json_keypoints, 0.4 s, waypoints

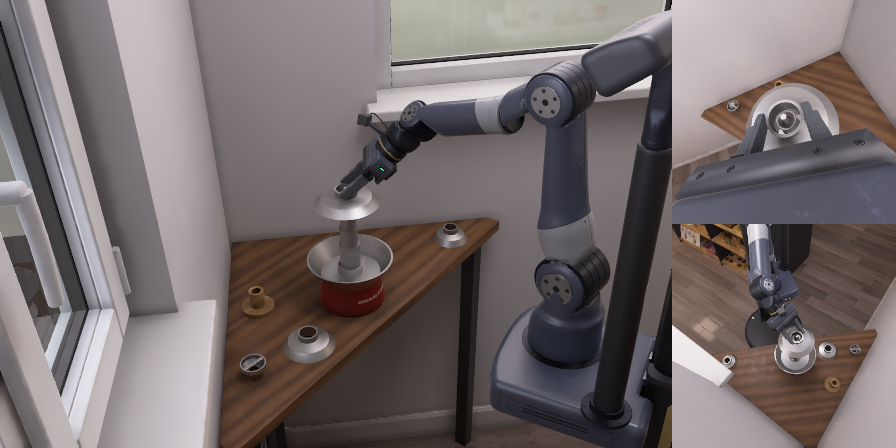R 568 -18 309, 65 34 -68, 46 -89 -1, 51. Camera -154 1199 1102, 45 -72 -53, -87 -49 -6
{"arm": {"points": [490.0, -59.3, 390.6, 551.4, 13.4, 309.4, 584.1, -49.4, 308.7]}}

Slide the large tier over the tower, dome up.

{"arm": {"points": [490.1, -60.2, 326.7, 553.8, 8.0, 245.4, 581.9, -46.0, 244.8]}}
